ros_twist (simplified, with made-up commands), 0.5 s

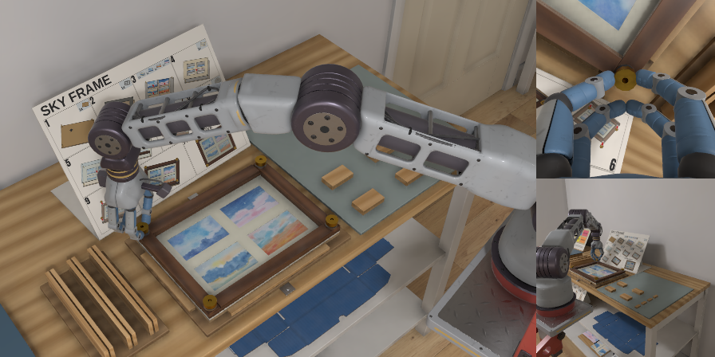R 943 400 861, 0 0 -100, -44 90 0, 19, tips 18 -18 146, 18 17 146, -18 6 142, -18 -7 142. Base. Camera 155 914 1919, 45 -53 -72, -76 -65 0

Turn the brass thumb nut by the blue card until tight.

twist: {linear: {x: -0.007, y: -0.035, z: 0.000}, angular: {x: 0.00, y: 0.00, z: -2.21}}
gripper: {position: 0.004}
thumb: {thumb_x: 0.000, thumb_y: 0.000, thumb_z: 0.000}
index: {index_x: 0.000, index_y: 0.000, index_z: 0.000}
middle: {middle_x: 0.000, middle_y: 0.000, middle_z: 0.000}
ring: {ring_x: 0.000, ring_y: 0.000, ring_z: 0.000}
cmd_vel: {linear: {x: 0.000, y: 0.000}, angular: {z: 0.000}}
